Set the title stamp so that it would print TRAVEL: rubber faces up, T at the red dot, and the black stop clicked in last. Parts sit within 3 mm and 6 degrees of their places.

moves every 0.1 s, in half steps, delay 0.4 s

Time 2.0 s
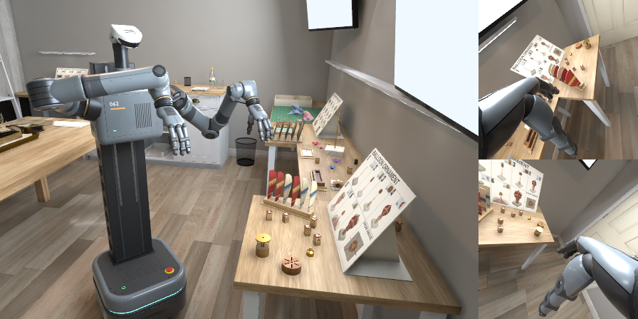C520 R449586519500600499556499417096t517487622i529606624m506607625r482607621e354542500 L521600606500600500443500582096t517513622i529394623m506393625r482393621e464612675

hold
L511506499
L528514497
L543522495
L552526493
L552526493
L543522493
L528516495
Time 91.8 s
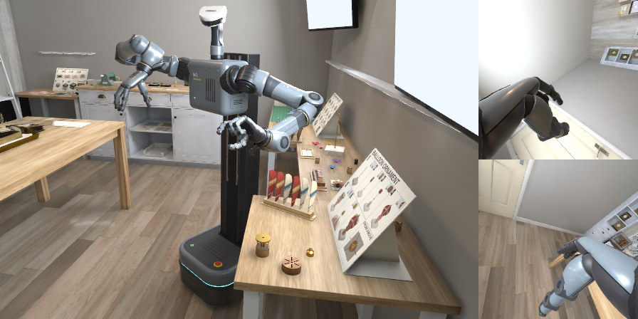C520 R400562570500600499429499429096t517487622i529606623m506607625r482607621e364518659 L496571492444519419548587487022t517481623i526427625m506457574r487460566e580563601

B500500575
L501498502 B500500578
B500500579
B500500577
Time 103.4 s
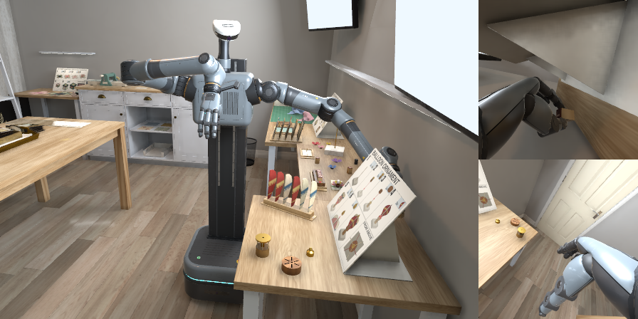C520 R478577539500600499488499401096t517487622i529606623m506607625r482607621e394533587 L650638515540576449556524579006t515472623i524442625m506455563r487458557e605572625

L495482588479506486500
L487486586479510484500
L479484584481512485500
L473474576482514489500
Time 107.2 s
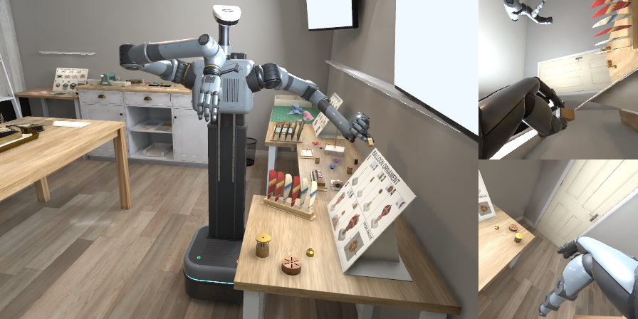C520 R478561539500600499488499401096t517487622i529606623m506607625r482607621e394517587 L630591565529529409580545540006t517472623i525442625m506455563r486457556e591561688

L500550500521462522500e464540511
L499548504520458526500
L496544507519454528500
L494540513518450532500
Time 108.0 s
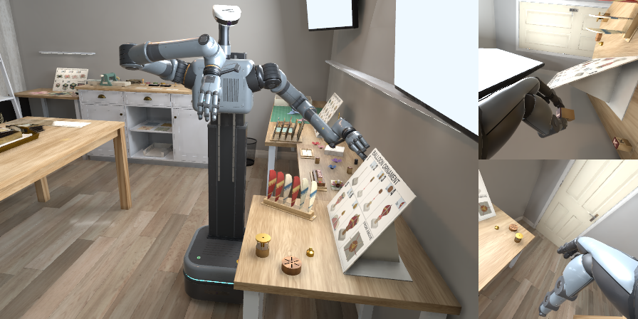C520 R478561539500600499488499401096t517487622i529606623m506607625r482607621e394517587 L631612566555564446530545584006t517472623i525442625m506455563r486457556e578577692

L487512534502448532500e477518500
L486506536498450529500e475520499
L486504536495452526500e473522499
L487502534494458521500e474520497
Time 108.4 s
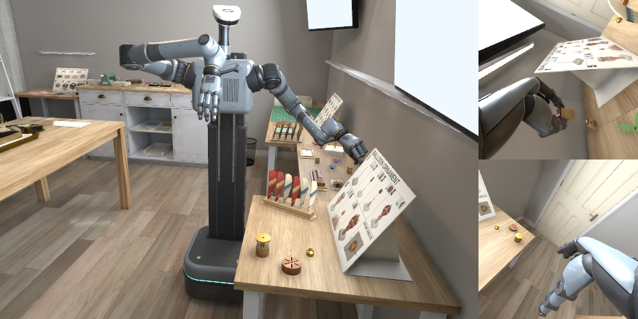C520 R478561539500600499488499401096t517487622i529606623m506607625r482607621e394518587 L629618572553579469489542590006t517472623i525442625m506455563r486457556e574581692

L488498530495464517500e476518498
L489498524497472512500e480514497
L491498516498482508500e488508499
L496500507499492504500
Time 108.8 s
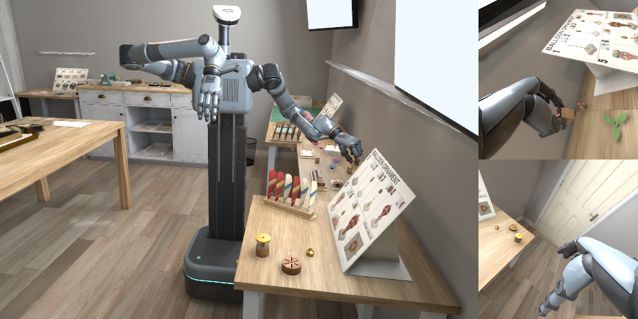C520 R478561539500600499488499401096t517487622i529606623m506607625r482607621e394518587 L626620581543589486446538575006t517472623i525442625m506455563r486457556e566586693

L499500502
hold
hold
B499500503
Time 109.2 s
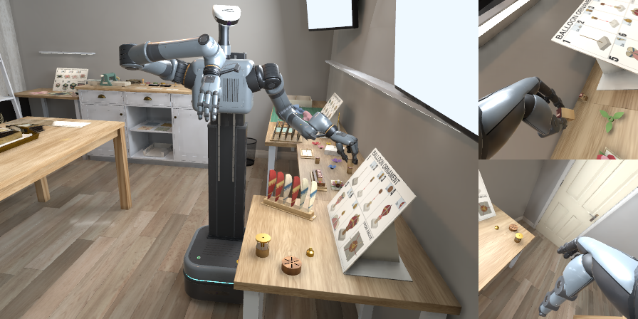C520 R478561539500600499488499401096t517487622i529606623m506607625r482607621e394517587 L624619585538592490433535566006t517472623i525442625m506455563r486457556e563588692

B498500514
B495500531
L501500502500498500500 B492500548
R505498504 L503500505 B490499560
L503500505 B488499568
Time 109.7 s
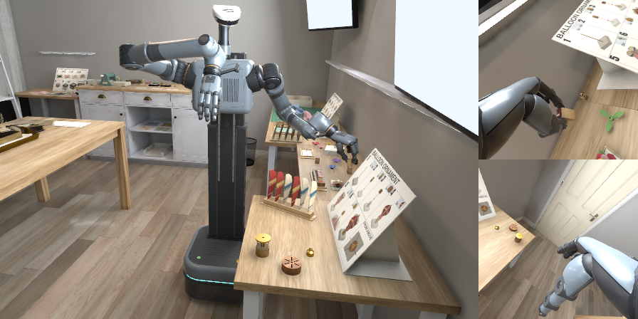C520 R479561539500600499489499401096t517487622i529606623m506607625r482607621e395517586 L625619587538592490432535565006t517472623i525442625m506455563r486457556e563588694

L501500504 B488499570
B488499568
R498500499 B489499562
B491500551
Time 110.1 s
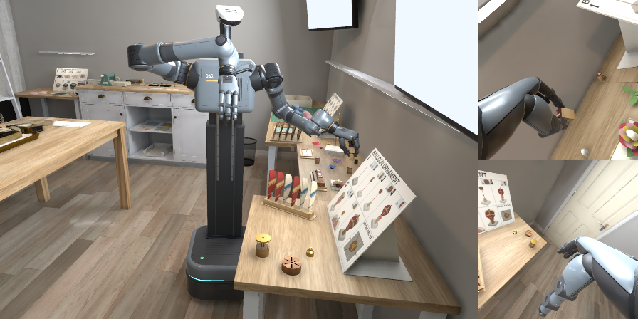C520 R497561544500600499503499400096t517487622i529606623m506607625r482607621e405518580 L635619611539592496424535554006t517472623i525442625m506455563r486457556e560588705

B494500536
L499500496 B496500519
R497500497
R495500496 L497498495
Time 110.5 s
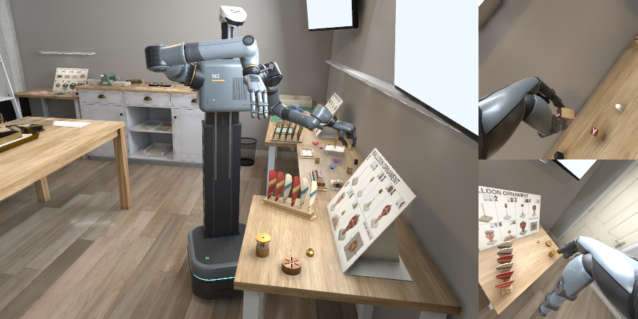C520 R523561555500600499524499403096t517487622i529606623m506607625r482607621e428517570 L643619650539592504414535537006t517472623i525442625m506455563r486457556e548588728

hold
L501500498
hold
hold
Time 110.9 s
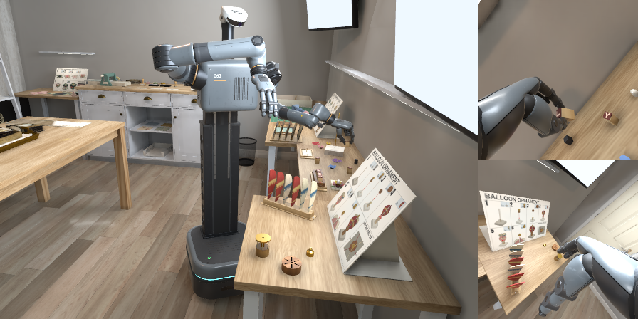C520 R527561558500600499528499404096t517487622i529606623m506607625r482607621e431517569 L644619656539592506413535534006t517472623i525442625m506455563r486457556e546588731

hold
hold
L490506483506494502500
L480516466511488505500
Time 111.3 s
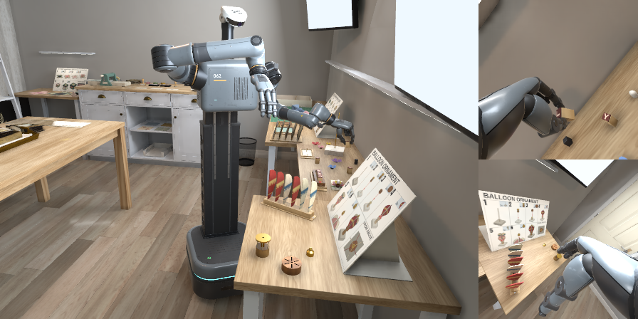C520 R526561557500600499527499404096t517487622i529606623m506607625r482607621e430517569 L643619656539592506413535534006t517472623i525442625m506455563r486457556e546589731

L469530448517484507500
L463544436523480508500
L461558429526480509500
L465564430526480511500
L476566444522482510500e531536415
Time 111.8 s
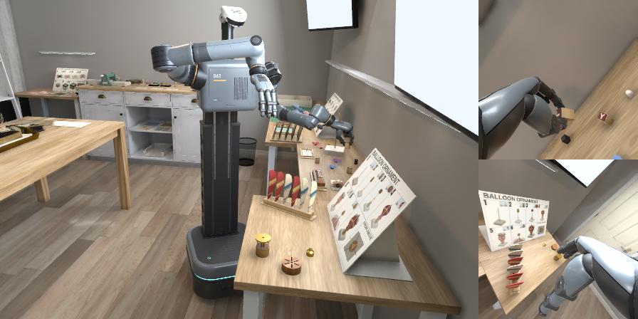C520 R526561557500600499527499404096t517487622i529606623m506607625r482607621e430517569 L641621652537592511411532531006t517472623i525442625m506455563r486457556e548592727

L484564458518486509500
L491554479511492505500
L496542493
L498524499
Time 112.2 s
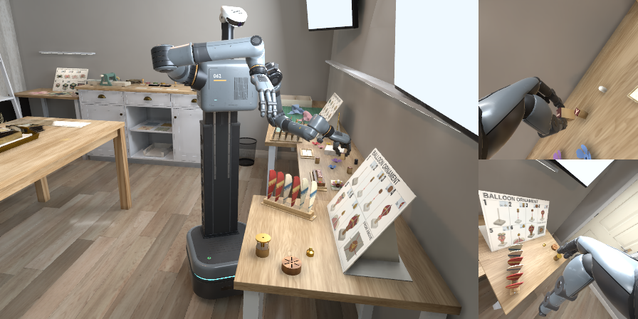C520 R526561557500600499527499404096t517487622i529606623m506607625r482607621e430517569 L633632639529590532405522523006t517472623i525442625m506455563r486457556e555603709

L500508500500500500500
L500500500
hold
L500500500499500502500
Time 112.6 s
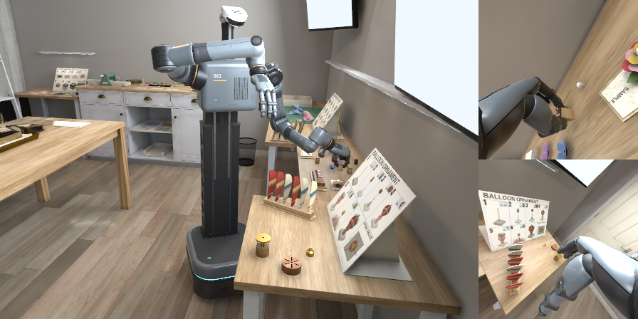C520 R526561557500600499527499404096t517487622i529606623m506607625r482607621e430517569 L631645634523588542403517517006t517472623i525442625m506455563r486457556e558607700

L500504500
L500508500499498502500
L500510500
L500510500
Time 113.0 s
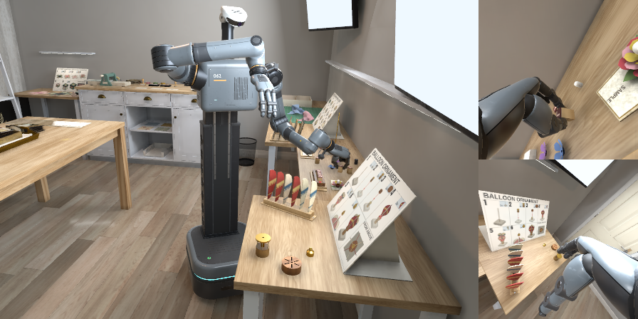C520 R526561557500600499527499404096t517487622i529606623m506607625r482607621e430517569 L631645634522588542403516517006t517472623i525442625m506455563r486457556e558607699

L500510500
L499508502
L499506502
L500506500
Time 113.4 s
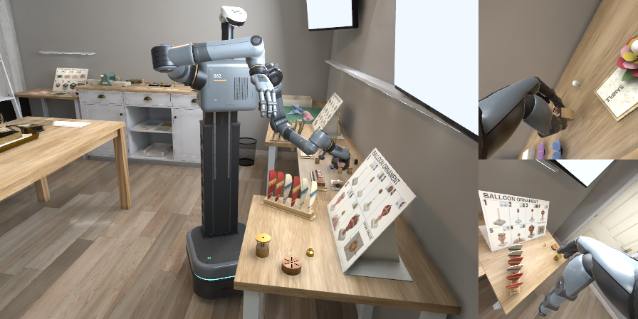C520 R526561557500600499527499404096t517487622i529606623m506607625r482607621e430517569 L631647634521588542403515516006t517472623i525442625m506455563r486457556e557607699

L500508500
L500508500
L498506499
L498506499
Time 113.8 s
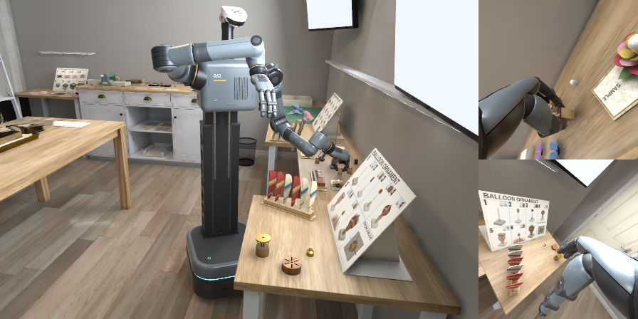C520 R526561557500600499527499404096t517487622i529606623m506607625r482607621e430517569 L631649634521588542403515516006t517472623i525442625m506455563r486457556e557607699

L500506500
L500500500
hold
hold
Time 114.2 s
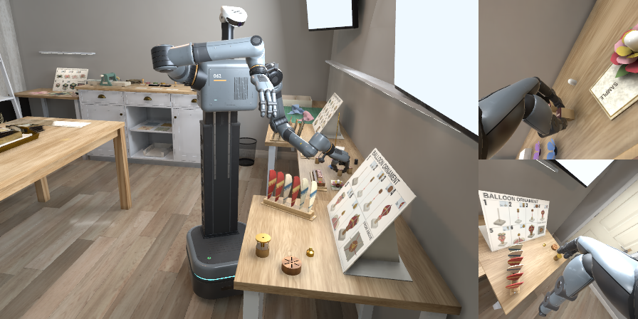C520 R526561557500600499527499404096t517487622i529606623m506607625r482607621e430517569 L631650634521588542403515516006t517472623i525442625m506455563r486457556e557607699

hold
hold
hold
Lt502488497
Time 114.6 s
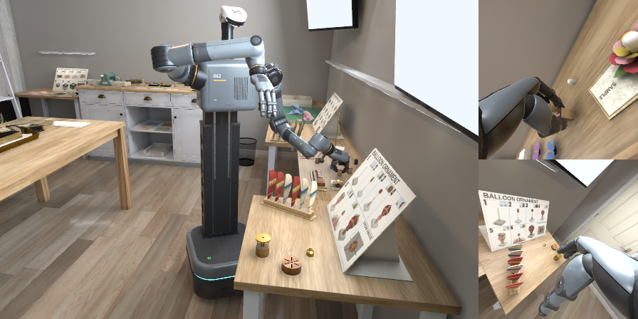C520 R526561557500600499527499404096t517487622i529606623m506607625r482607621e430517569 L631650634521588542403515516006t517472623i525442625m506455563r486457556e557607699

Lt501494499i500506498
Lt500501500i500499500
hold
Lt500502500i500499500
Lt500502500i500498500
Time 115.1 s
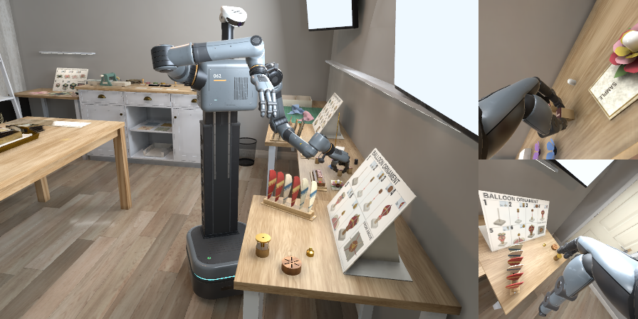C520 R526561557500600499527499404096t517487622i529606623m506607625r482607621e430517569 L631650634521588542403515516007t516472623i525442625m506455563r486457556e557607699

Lt500503500i500497500
Lt500509500i501488500m500501505r500502504
Lt501507500m500500506r500501505
Lt501504500m500499507r500501505
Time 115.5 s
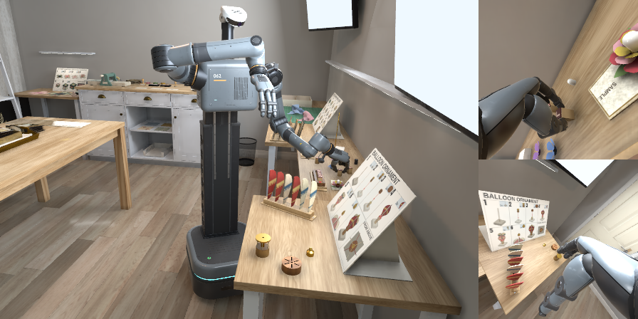C520 R526561557500600499527499404096t517487622i529606623m506607625r482607621e430517569 L631650634521588542403515516010t516474623i525439625m506455563r486457556e557607699

Lt501500500i500497500m500500506r500501506
Lm500501505r500501505
Lr500501504
Lm500500502
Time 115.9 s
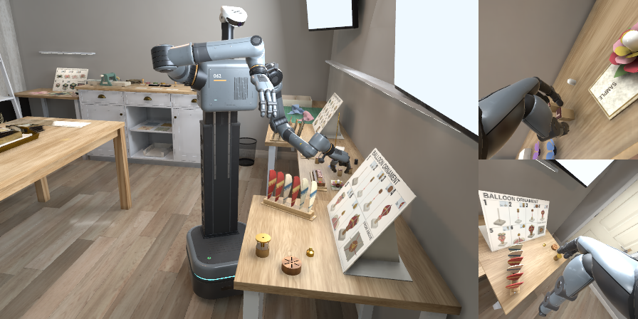C520 R526561557500600499527499404096t517487622i529606623m506607625r482607621e430517569 L631650634521588542403515516023t517481623i526428625m506456569r487458561e557607699

Lr500500501
Lr500500501
hold
L500490500500504500500
L502474501498508501500
L503462503497514503500
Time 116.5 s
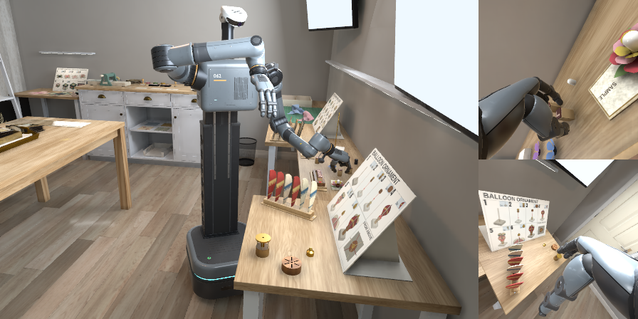C520 R526561557500600499527499404096t517487622i529606623m506607625r482607621e430517569 L631650634521588542403515516022t517481623i526427625m506456575r487460566e557607699

L503452503495520505500
L505448504495526505500
L507448504494532507500
L507452504494534509500
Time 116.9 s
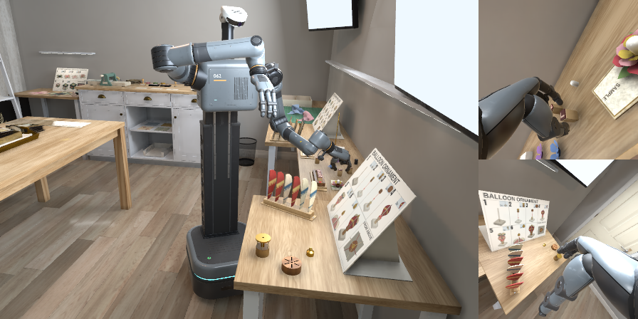C520 R526561557500600499527499404096t517487622i529606623m506607625r482607621e430517569 L631647634522589541403515520022t517481623i526427625m506456575r487460567e557607700

L505456504493536511500
L505464504493536511500e516466548
L505470504495536511500
L503476503495536511500
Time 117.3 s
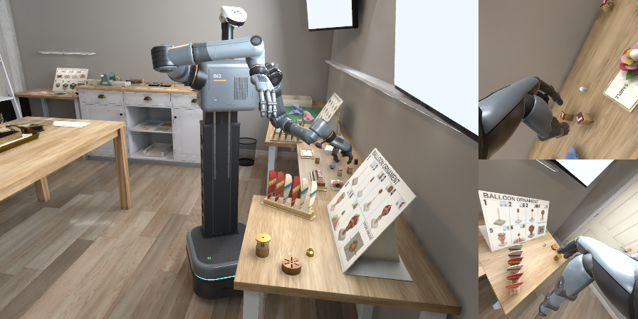C520 R526561557500600499527499404096t517487622i529606623m506607625r482607621e430517569 L633636634525591532409511540022t517481623i526427625m506456575r487460567e558603708

L504480501493534511500
L503486503494534509500
L503492503495536509500
L503500503495536511500
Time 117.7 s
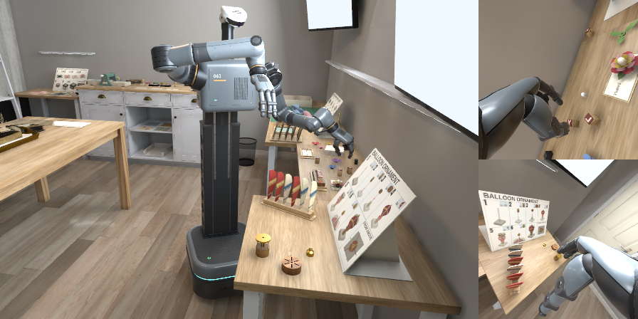C520 R526561557500600499527499404096t517487622i529606623m506607625r482607621e430518569 L634629634525594521422506563022t517481623i526427625m506456575r487460567e561596718

L502504501495536511500
L502506501495536511500
L502508501495536511500
L502510501497536512500
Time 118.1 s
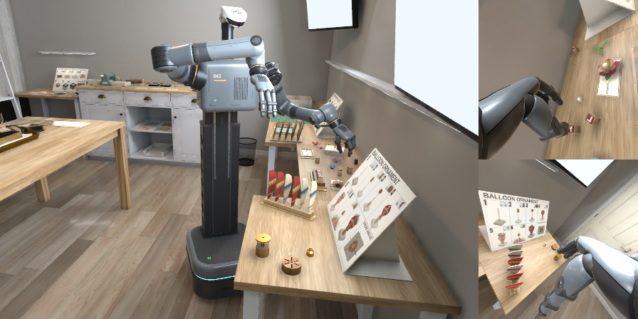C520 R526561557500600499527499404096t517487622i529606623m506607625r482607621e430518569 L634627635521597510444503583022t517481623i526427625m506456575r487460567e565586727

L502514501499536510500
L504516501499536510500
L504518501499536512500
L504518501499536512500
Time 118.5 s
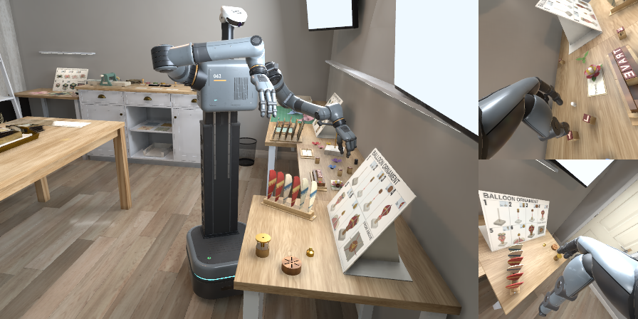C520 R526561557500600499527499404096t517487622i529606623m506607625r482607621e430518569 L634629634515599503468502595022t517481623i526427625m506456575r487460567e572576731

L502522499499536510500
L501524498501534511500
L501526498502530509500
L502524499502524507500
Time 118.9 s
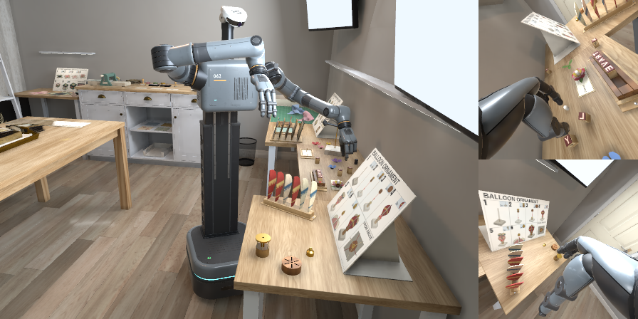C520 R526561557500600499527499404096t517487622i529606623m506607625r482607621e430518569 L635633635508600499495501600022t517481623i526427625m506456575r487460567e581568730

L502524501501518504500
L500518500501512502500
hold
hold
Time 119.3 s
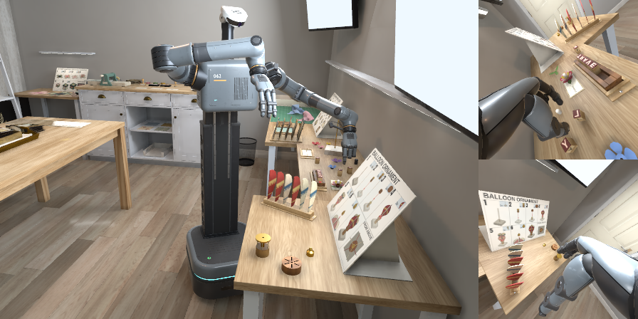C520 R526561557500600499527499404096t517487622i529606623m506607625r482607621e430517569 L635638634502600499515500599022t517481623i526427625m506456575r487460567e585568726

L498502499
L492512498500498500500
L487524494499496502500
L485532496499496502500
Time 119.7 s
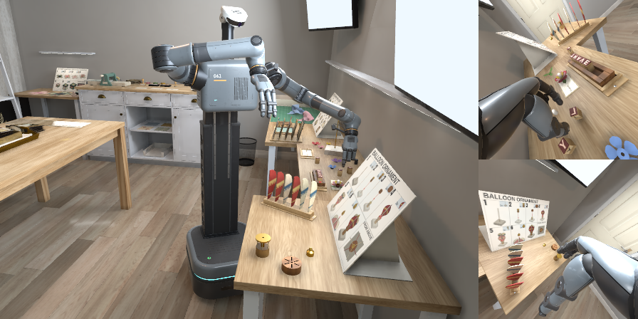C520 R526561557500600499527499404096t517487622i529606623m506607625r482607621e430517569 L635640634500600500522500597022t517481623i526427625m506456575r487460567e588570723

L485536496500496500500
L488534499
L494526500e499504498
L498514501
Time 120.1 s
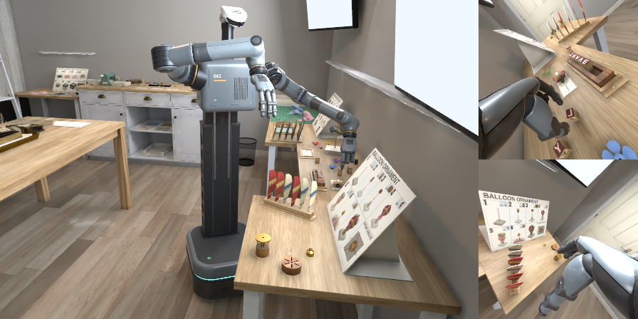C520 R526561557500600499527499404096t517487622i529606623m506607625r482607621e430518569 L633644634500600500521500598022t517481623i526427625m506456575r487460567e587571723

hold
hold
hold
Lt500496501i500505500
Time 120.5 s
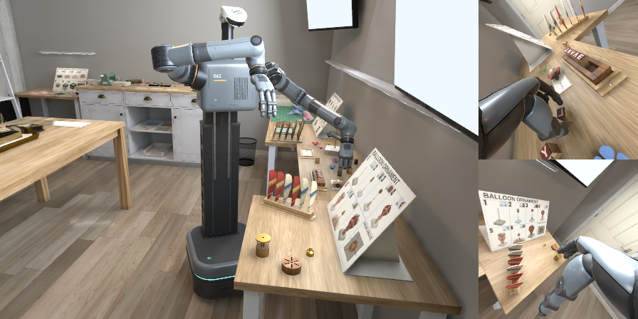C520 R526561557500600499527499404096t517487622i529606623m506607625r482607621e430517569 L631650633500600500519500598022t517481623i526427625m506456575r487460567e586573722

hold
Lt500496500i500506500
Lt500495500i500506500
Lt500495500i500506500
Lt499495500i499506500
Lt499495500i499506500
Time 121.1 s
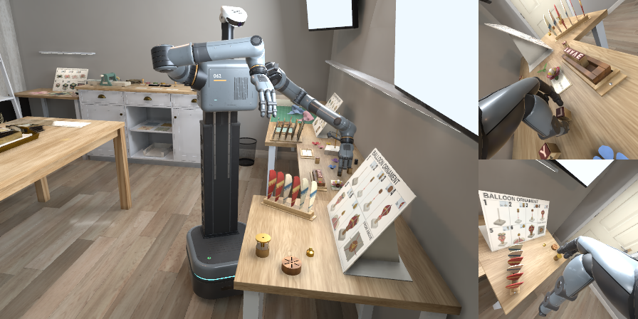C520 R526561557500600499527499404096t517487622i529606623m506607625r482607621e430517569 L631651633500600500519500598017t517478624i525432625m506456575r487460567e586573722

Lt500495500i500506500
Lt501497499i500504499
Lt501492498i499508497m500500498r500500498
Lt502487496i499512495m500500497r500500497
